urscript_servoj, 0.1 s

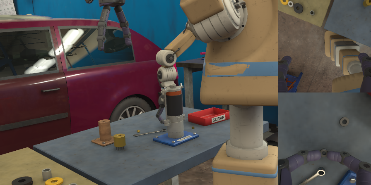R joints 87 39 -126 85 -51 0 -42, 391 -351 11, 0 0 -100, -100 2 0, 9, tips 0 -14 130, 0 11 131. L joints 159 28 -123 115 -71 55 -102, 301 239 426, 0 0 -100, 0 -100 0, 126, tips 0 75 146, 0 -74 147. Torso joints 560. Base. Camera -158 1050 470, 43 -88 -19, -90 -43 -7
servoj([1.5166, 0.6831, -2.1979, 1.4914, -0.8956, -0.0011, -0.7303]) # right
rq_move(237) # right
set_thumb([0.000, -0.014, 0.130]) # right
set_index([0.000, 0.011, 0.131]) # right
servoj([2.7755, 0.4943, -2.1386, 2.0056, -1.2428, 0.9524, -1.7768]) # left
rq_move(0) # left
set_thumb([0.000, 0.075, 0.146]) # left
set_index([0.000, -0.074, 0.147]) # left
set_torso([0.560])
set_base([0.000, 0.000, 0.0000])

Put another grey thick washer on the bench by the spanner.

servoj([1.5041, 0.6793, -2.1990, 1.4791, -0.8862, -0.0025, -0.7356]) # right
rq_move(255) # right
set_thumb([0.000, -0.010, 0.128]) # right
set_index([0.000, 0.007, 0.128]) # right
set_base([0.000, 0.000, 0.0002])
